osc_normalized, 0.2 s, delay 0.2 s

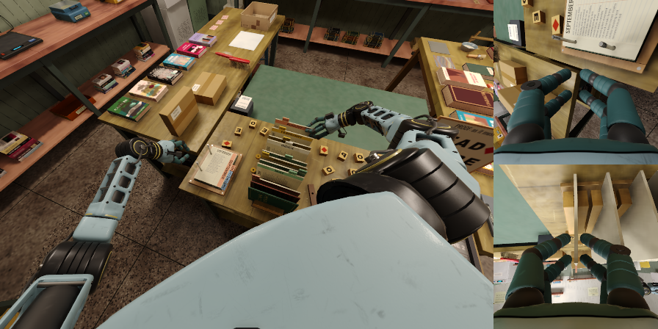R 422 -569 132, 53 47 -71, -63 78 5, 12, tips 19 -15 131, 19 14 131, -19 14 131, -19 -14 131. L 596 2 148, 27 -54 -80, -63 53 -57, 11, tips 19 13 131, 19 -14 131, -19 -14 131, -19 14 131. Base. Head -30 60. Camera 111 -36 738, 43 -25 -87, -50 -87 0

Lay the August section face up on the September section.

[0.000, 0.000, 0.000, 0.000, 0.000, 0.000, 0.96, 0.000, 0.000, 0.000, 0.000, 0.000, 0.000, 0.000, 0.000, 0.000, 0.000, 0.000, 0.000, 0.000, 0.000, 0.000, 0.000, 0.000, 0.000, 0.80, 0.000, 0.000, 0.000, 0.000, 0.000, 0.000, 0.000, 0.000, 0.000, 0.000, 0.000, 0.000, 0.000, 0.000, 0.000, 0.000, 0.000]
